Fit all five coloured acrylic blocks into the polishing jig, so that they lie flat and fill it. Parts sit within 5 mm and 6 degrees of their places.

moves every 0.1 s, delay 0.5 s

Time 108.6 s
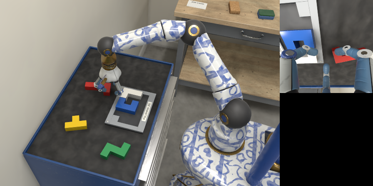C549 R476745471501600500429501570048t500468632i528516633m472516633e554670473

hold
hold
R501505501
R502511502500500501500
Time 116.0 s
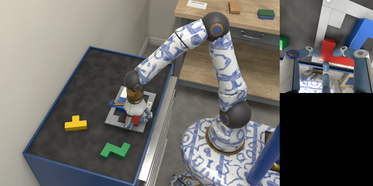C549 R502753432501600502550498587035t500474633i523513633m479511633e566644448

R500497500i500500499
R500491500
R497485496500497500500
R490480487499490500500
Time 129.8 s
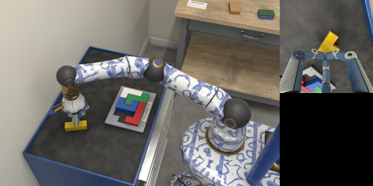C549 R443746431499600499483500598001t500488632i507503634m493502634e521697450

hold
Rt500503498
Rt500502498
R501500500t500495501i501501500m499502500
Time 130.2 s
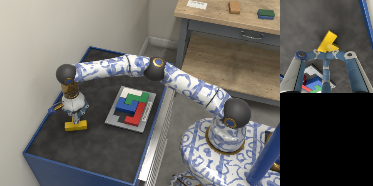C549 R443744432499600500484500599000t500492634i507503634m493503634e521694450

Rt500483503i515509503m485509503e502495500
R501499500t500479505i524515504m476515504
Rt500478504i523514504m477513504
Rt500486502
R500500500
hold
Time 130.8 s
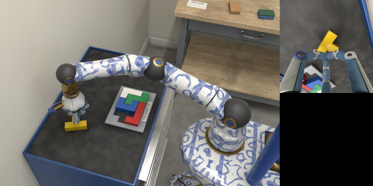C549 R443744432499600499483500599002t500489634i507504634m493504634e521694450

Ri501500500m499501500
hold
hold
hold
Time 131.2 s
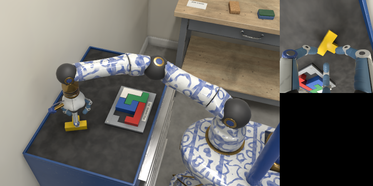C549 R443744432499600499483500599054t500465638i531518639m469517639e522693450

hold
R500500501
R501500503500501500500 B500500502
R501500507 B500500505
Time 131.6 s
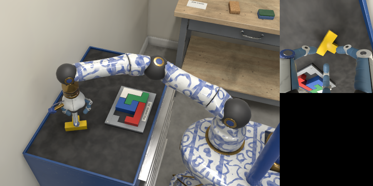C549 R443744431499600499483500599057t500464638i532518639m468518639e522693450

R501499510500502500500 B500500508
R502499513500503500500 B500500511
R502499516500503500500 B500500514
R503500518500503500500 B500500516
R503500521500503500500 B500500518
R503500523500504500500 B500500519
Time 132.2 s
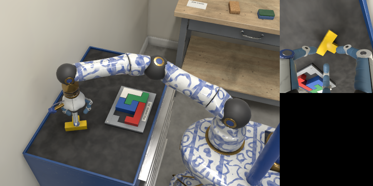C549 R443744432499600499484500599057t500464638i532518639m468518639e522693450

R503499525500504500500 B500500521
R504500526500505500500 B500500522
R504500527501505500500 B500500524
R504500527501505500500 B500500524
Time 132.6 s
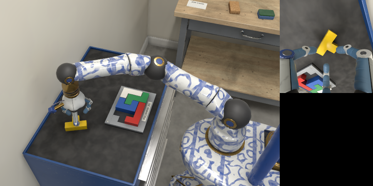C549 R443744432499600499484501599057t500464638i532518639m468518639e522693450

R504499528500505500500 B500500524
R504500528500505500500 B500500524
R504500528500504500500 B500500524
R504500527500504500500 B500500524
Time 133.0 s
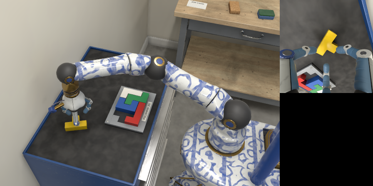C549 R443744432499600499484501599057t500464638i532518639m468518639e522693450

R503500525500505500500 B500500522
R503500524500505500500 B500500521
R503500522500504500500 B500500519
R503499519500503500500 B500500517
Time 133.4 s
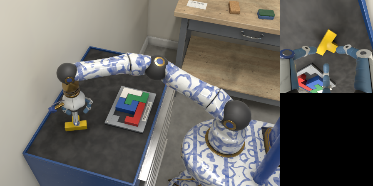C549 R444744432499600499484500599057t500464638i532518639m468518639e522692449

R502499517501503500500 B500500515
R502500514 B500500513
R501500511500502500500 B500500510
R501500509 B500500507
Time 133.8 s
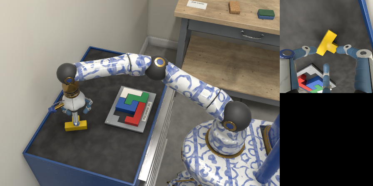C549 R443744432499600499484501599057t500464638i532518639m468518639e522692449

B500500504
R501500502
hold
hold
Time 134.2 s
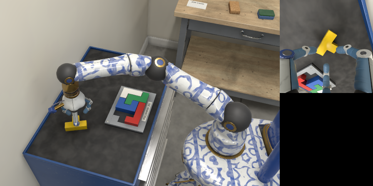C549 R443744432499600500484500599057t500464638i532518639m468518639e522692448

hold
R497503499
R495508498
R493517497
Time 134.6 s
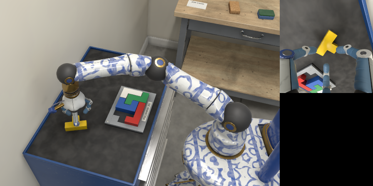C549 R443744432499600499484500599057t500464638i532518639m468518639e523692448

R493522497499501499500
R496519498
R499514500
R500507501
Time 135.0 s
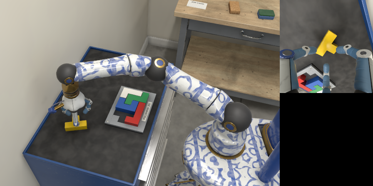C549 R443745432499600499484500599057t500464638i532518639m468518639e522692448

hold
hold
hold
Rt500501499i498499497m502499497
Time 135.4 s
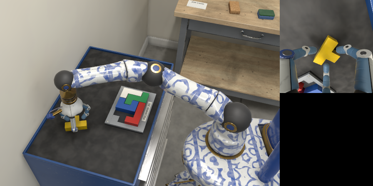C549 R441753431500600498484502599057t500464638i532518639m468518639e520697445

Rt500505494i496498494m504498494
hold
Ri496498497m504498497
Ri496498499m504498499
Rm504498499
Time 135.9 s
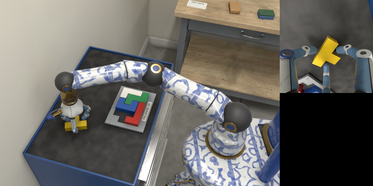C549 R441754431500600499484501599057t500464638i532518639m468518639e520698446

Rt500502501i495497500m505497500
Ri496497500m505497500
Rt500503500i496497500m504497500
Ri495497500m505497500
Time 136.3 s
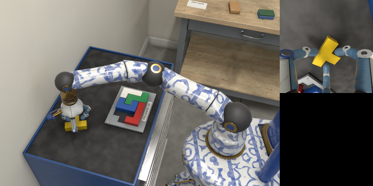C549 R440754431500600499484501599047t500469632i527516633m473516633e520698446

Rt500506500i495497500m505497500
Rt500501499i499500499m501500499
Rt500506497i492496495m508496495
Rt500511494i485491489m514491489
